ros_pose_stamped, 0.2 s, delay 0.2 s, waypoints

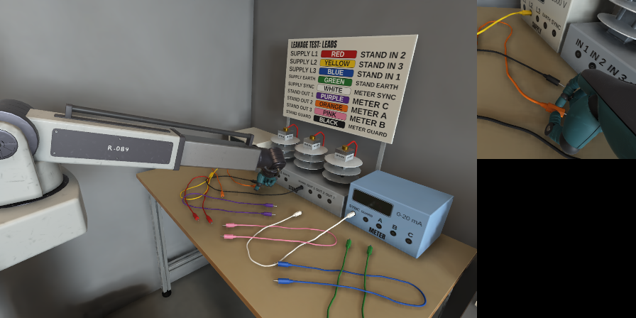R 773 -88 10, -20 32 -93, 92 38 -7, 0, tips 18 36 104, 19 58 103, 7 32 70, -8 29 64, -17 31 56. Base. Camera -21 -692 557, 69 62 -38, 67 -74 1
pose: {position: {x: 0.7733, y: -0.0882, z: 0.0099}, orientation: {x: -0.553, y: -0.811, z: -0.077, w: 0.177}}
gripper: {position: 0.0000}
thumb: {thumb_x: 0.0179, thumb_y: 0.0363, thumb_z: 0.1042}
index: {index_x: 0.0194, index_y: 0.0576, index_z: 0.1033}
middle: {middle_x: 0.0068, middle_y: 0.0323, middle_z: 0.0699}
ring: {ring_x: -0.0082, ring_y: 0.0287, ring_z: 0.0639}
little: {little_x: -0.0172, little_y: 0.0310, little_z: 0.0562}
base: {forward: 0.0000, left: 0.0000, turn_left: 0.000}

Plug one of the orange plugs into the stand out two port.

pose: {position: {x: 0.7775, y: -0.0897, z: -0.0046}, orientation: {x: -0.550, y: -0.813, z: -0.077, w: 0.177}}
gripper: {position: 0.0004}
thumb: {thumb_x: 0.0191, thumb_y: 0.0452, thumb_z: 0.0993}
index: {index_x: 0.0202, index_y: 0.0496, index_z: 0.0993}
middle: {middle_x: 0.0069, middle_y: 0.0323, middle_z: 0.0689}
ring: {ring_x: -0.0087, ring_y: 0.0289, ring_z: 0.0623}
little: {little_x: -0.0165, little_y: 0.0311, little_z: 0.0570}
base: {forward: -0.0003, left: -0.0004, turn_left: 0.000}
